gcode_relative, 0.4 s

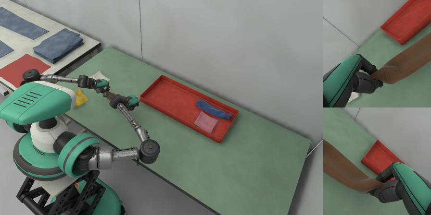R 524 -94 132, 13 0 -99, 99 7 13, 0, tips 16 35 125, 25 51 126, 6 50 126, -10 43 56, -22 42 51. L 520 119 128, 12 -1 -99, -99 7 -12, 0, tips 16 -40 125, 25 -53 126, 7 -49 125, -10 -43 56, -22 -42 51. Base. Camera -185 -798 1274, 54 37 -76, 59 -81 3

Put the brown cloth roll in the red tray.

T1 G91 G1 X32.6 Y-2.3 Z8.9 A0.2 B-1.9 C-0.2 S0.0
T2 G91 G1 X32.7 Y-2.2 Z9.5 A-0.1 B-2.1 C0.1 S0.0
